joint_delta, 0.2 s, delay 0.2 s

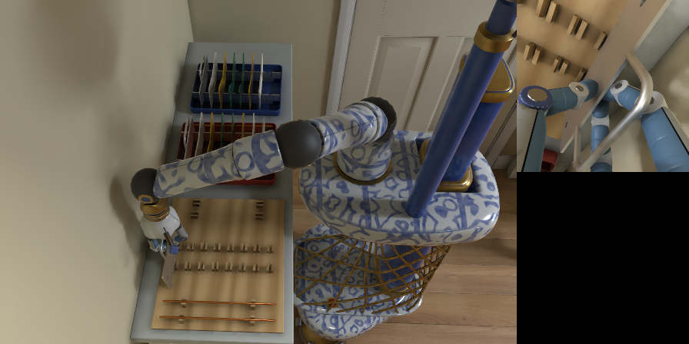R joints -54 57 -49 76 44 65 0, 567 253 81, 2 0 -100, 100 1 2, 0, tips 0 -13 145, 4 0 145, -6 0 145. Torso joints 579. Base. Camera 295 820 1143, 4 -60 -80, -100 -4 -2

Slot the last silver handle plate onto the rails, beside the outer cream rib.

R480450461486474556514522t500519488i473486477m526487478 B500500500
